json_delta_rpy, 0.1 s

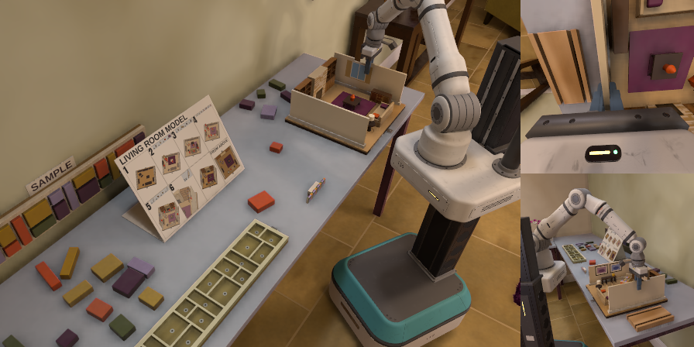R -103 -601 109, 1 0 -100, 87 49 0, 8. Base. Camera 1087 750 1102, -33 -66 -68, -90 44 1

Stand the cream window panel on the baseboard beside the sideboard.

{"arm": {"position": {"x": -0.2, "y": -0.3, "z": -2.7}, "grip": 0.00}}
